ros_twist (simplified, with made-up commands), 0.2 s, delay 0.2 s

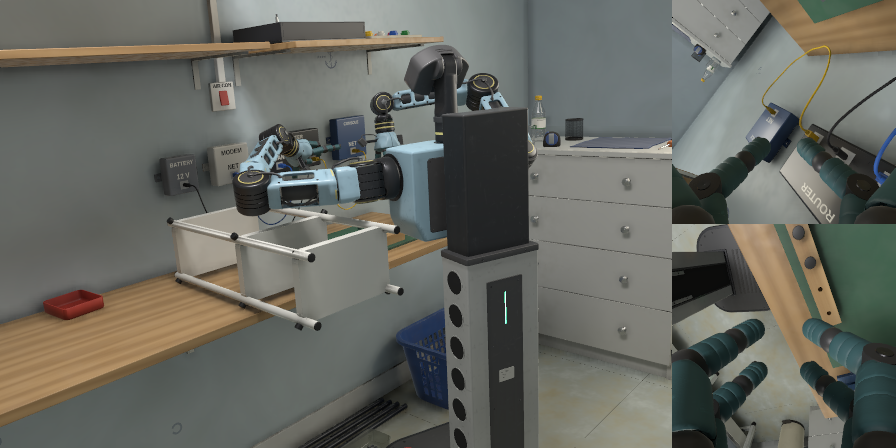R 364 0 1027, -16 2 -99, 98 -9 -16, 26, tips 19 -21 131, 19 21 131, -19 21 131, -19 -21 131. L 521 177 1081, 49 -75 -44, 49 66 -57, 112, tips 19 90 116, 19 -92 115, -19 -18 131, -19 18 131. Base. Camera -1310 933 1346, 89 -39 -23, -42 -90 -8

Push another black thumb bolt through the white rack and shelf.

right_twist: {linear: {x: 0.036, y: 0.040, z: -0.151}, angular: {x: -0.06, y: -0.21, z: 0.98}}
right_gripper: {position: 0.026}
right_thumb: {thumb_x: 0.000, thumb_y: 0.000, thumb_z: 0.000}
right_index: {index_x: 0.000, index_y: 0.000, index_z: 0.000}
right_middle: {middle_x: 0.000, middle_y: 0.000, middle_z: 0.000}
right_ring: {ring_x: 0.000, ring_y: 0.000, ring_z: 0.000}
left_twist: {linear: {x: 0.084, y: -0.164, z: -0.178}, angular: {x: 0.61, y: 0.18, z: -0.26}}
left_gripper: {position: 0.112}
left_thumb: {thumb_x: 0.000, thumb_y: 0.000, thumb_z: 0.000}
left_index: {index_x: 0.000, index_y: 0.000, index_z: 0.000}
left_middle: {middle_x: 0.000, middle_y: 0.000, middle_z: 0.000}
left_ring: {ring_x: 0.000, ring_y: 0.000, ring_z: 0.000}
cmd_vel: {linear: {x: 0.000, y: 0.000}, angular: {z: 0.00}}
